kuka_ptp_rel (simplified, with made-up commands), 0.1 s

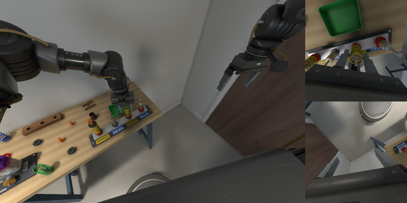R joints -10 137 18 126 -61 37 148, 375 -416 304, 0 0 -100, 0 100 0, 110. L joints 108 2 -118 93 -62 17 -6, 516 39 99, 0 0 -100, -11 -99 0, 45. Torso joints 740. Base. Camera 126 -19 583, 64 -16 -75, -23 -97 0

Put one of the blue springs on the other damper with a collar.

L: PTP_REL {A1 1.67, A2 0.85, A3 0.86, A4 0.80, A5 -0.84, A6 1.16, A7 0.15}
L: GRIP(54.0)
